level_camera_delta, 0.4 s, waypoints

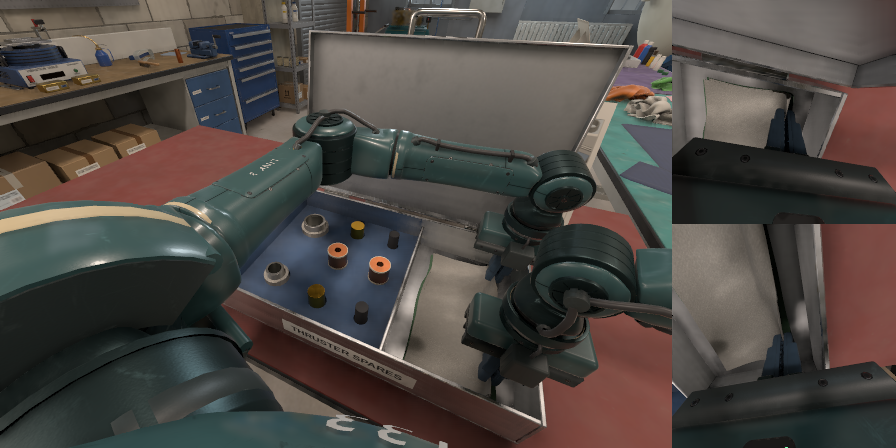R 205 385 152, 0 100 0, 91 0 -43, 2. L 286 386 319, 5 99 12, 90 1 -43, 2. Base. Head 43 40. Camera 419, 0 64 77, 100 0 0

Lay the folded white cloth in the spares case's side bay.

R500500500500500500528 L500500500500500500530 B500500500 E500500
